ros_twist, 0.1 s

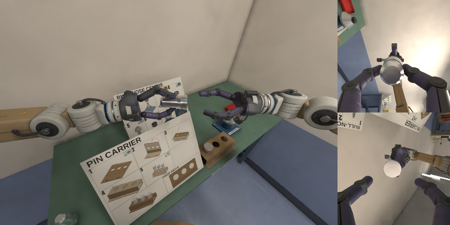R 401 -93 392, -1 100 0, -100 -1 0, 74, tips 0 -46 146, 0 45 146. L 401 10 390, 31 -95 0, 0 0 100, 28, tips 0 21 145, 0 -24 146. Base. Head 3 41. Camera 102 3 611, 75 4 -66, 5 -100 0

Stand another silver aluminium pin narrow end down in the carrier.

right_twist: {linear: {x: 0.000, y: 0.000, z: 0.000}, angular: {x: 0.00, y: 0.00, z: 0.00}}
right_gripper: {position: 0.075}
right_thumb: {thumb_x: 0.000, thumb_y: 0.000, thumb_z: 0.000}
right_index: {index_x: 0.000, index_y: 0.000, index_z: 0.000}
left_twist: {linear: {x: 0.000, y: 0.000, z: 0.000}, angular: {x: 0.00, y: 0.00, z: 0.00}}
left_gripper: {position: 0.014}
left_thumb: {thumb_x: 0.000, thumb_y: 0.000, thumb_z: 0.000}
left_index: {index_x: 0.000, index_y: 0.000, index_z: 0.000}
cmd_vel: {linear: {x: 0.000, y: 0.000}, angular: {z: 0.00}}
head: {pan: 0.00, tilt: 0.00}
